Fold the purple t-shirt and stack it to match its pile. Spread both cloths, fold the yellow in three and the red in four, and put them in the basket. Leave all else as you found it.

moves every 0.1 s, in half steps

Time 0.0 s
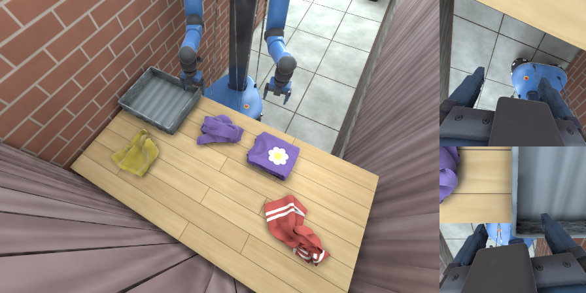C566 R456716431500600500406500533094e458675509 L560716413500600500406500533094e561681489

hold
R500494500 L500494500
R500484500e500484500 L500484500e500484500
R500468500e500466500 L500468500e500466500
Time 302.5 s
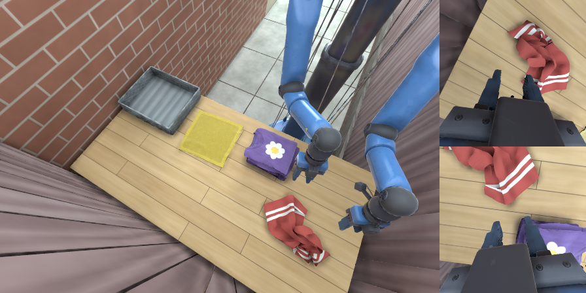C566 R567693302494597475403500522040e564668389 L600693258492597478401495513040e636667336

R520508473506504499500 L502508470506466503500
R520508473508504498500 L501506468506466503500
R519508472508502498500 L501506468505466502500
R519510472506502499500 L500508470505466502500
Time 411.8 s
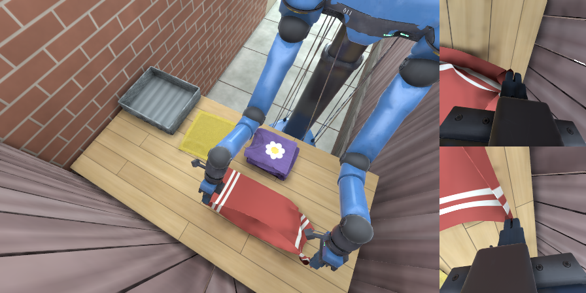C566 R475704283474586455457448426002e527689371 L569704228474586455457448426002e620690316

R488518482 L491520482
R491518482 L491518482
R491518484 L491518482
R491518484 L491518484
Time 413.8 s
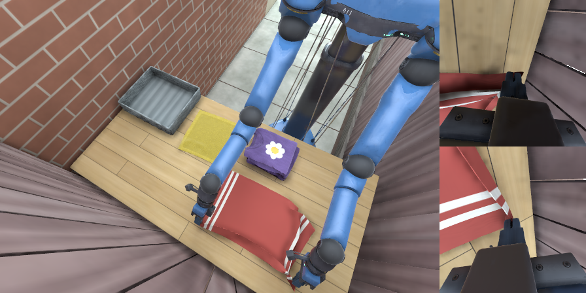C566 R464728266471582450458443429002e523678363 L558728211471582450459443429002e616680309

R492522486 L493522488495500503500
R491520487497500504500 L493522488496500502500
R492520489496500505500 L493522488496500502500
R496512493496500502500 L495512491
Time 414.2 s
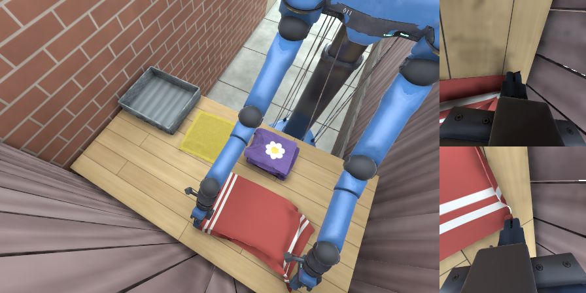C566 R463733263470580449460440431002e521674361 L557733208470580448460440431002e615677307

hold
hold
L501498502
R501500502
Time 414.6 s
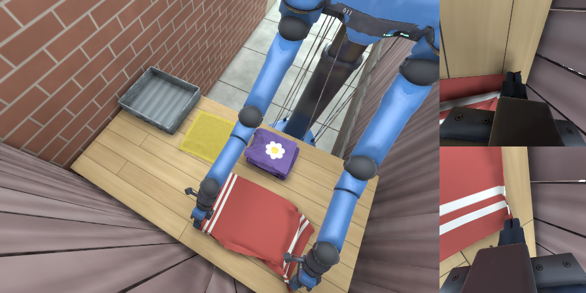C566 R463733263470580448460440431002e521674361 L557733208470580448460440431002e615676307

hold
hold
hold
hold
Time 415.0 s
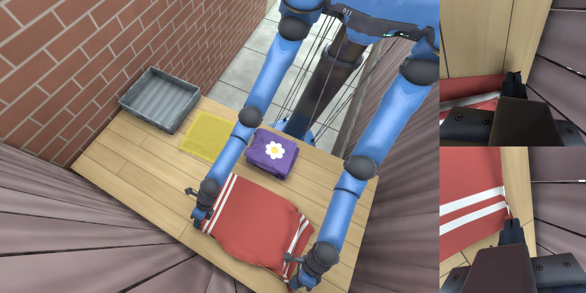C566 R463733263470580448460440431002e521674361 L557733208470580448460440431002e615676307

hold
hold
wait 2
R495508496496500502500 L500502496498500501500
R492516493493500504538 L501504490496500502538
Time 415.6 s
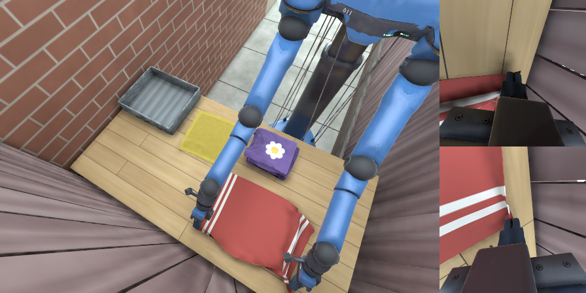C566 R462735262469579447460438432002e521674361 L557734207470579447460439431002e615676307

R494510494
L501500497
R499494498 L500498500
R500494500 L500496500
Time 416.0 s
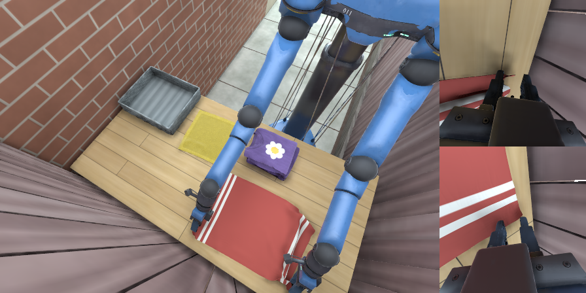C566 R461735261468578446461437433033e520673360 L557734207469579447461438432038e615675306

R500492500 L498496501
R499492498 L500494500
R496484497 L501486497498500501500
R495474496498500501500 L502476495
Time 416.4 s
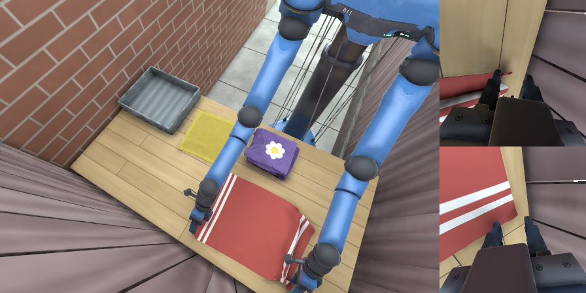C566 R461732261468578446461437433040e520672360 L557732206469578446461438432040e615675306

R495470496496500502500 L501470493496500502500
R494468497496500502500 L502470492
R493468495 L503472494498500501500
R494470494498500501500 L501472493496500502500
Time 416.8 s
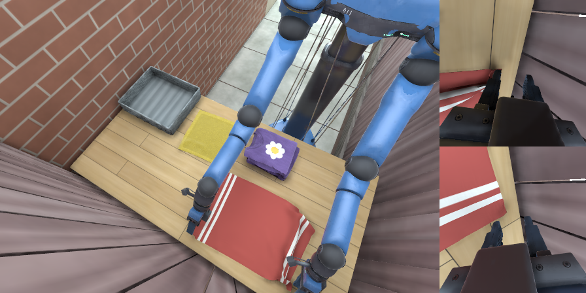C566 R459725259467576444461435434040e520673360 L557725204468577444462436433040e616676306

R496480497498500501500 L500484496
hold
hold
hold
R521490505502500499500 L509488513500510491500
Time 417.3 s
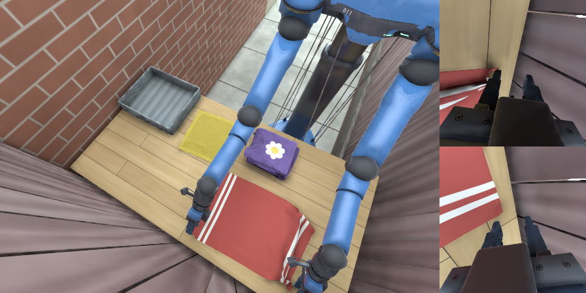C566 R459724259467576444461435435040e520673361 L557724204468576444462435434040e616676306

R541478508504500498500 L520478524499522485500
R549474510505500497500 L524474528498526483500
R549472510505500497500 L524474528497524481500
R549474510505500497500 L521476527498524480500
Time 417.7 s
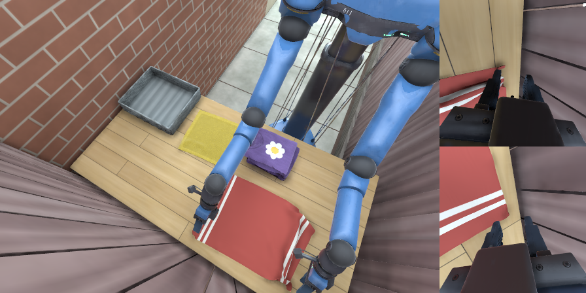C566 R469719261469578446460438433040e525680363 L562719209469579448443440444040e619682309

R547476511505500497500 L520478525498524480500
R546476509505500497500 L520474525498524480500
R549476510505500497500 L521476527498526480500
R546474509505500497500 L523476526498526483500
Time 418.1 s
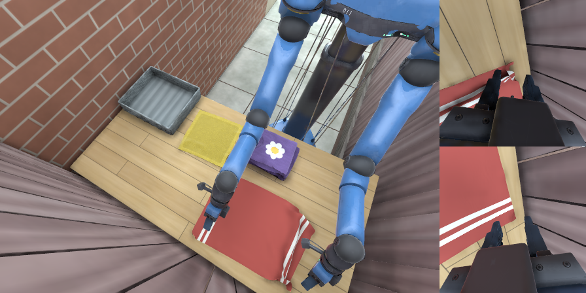C566 R479713263470581449459441430040e530684364 L566714215471583452425449457040e620685311

R547476511507500496500 L523474526498524483500
R547476511507500496500 L521474527498524480500
R546476509504500495500 L521478527498524480500
R550484509503498494500 L520484528499526482500
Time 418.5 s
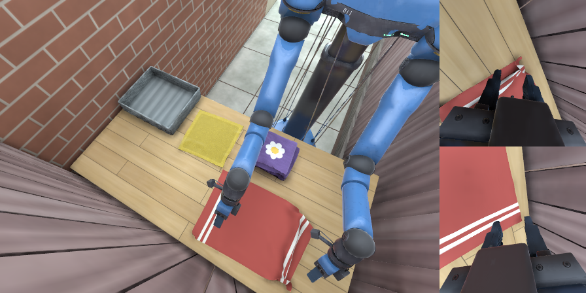C566 R490708266473584453457445428040e535685363 L571708221474586456412460474040e622687313

R555494509504498491500 L520492528500528484500
R558498507503498489500 L521496530501530486500
R557496508501498490500 L521498530501530486500
R557496508501498490500 L521498530500530484500
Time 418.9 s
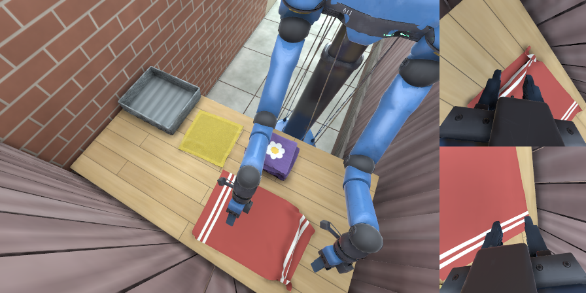C566 R502707267479586454455450426040e539688364 L576707227475589462404471494040e624689314

R557496508503498489500 L521496530500530484500
R556496511503498489500 L521496530501530486500
R558496510501498490500 L520496528501528486500
R557496508502496492500 L520496528500528484500
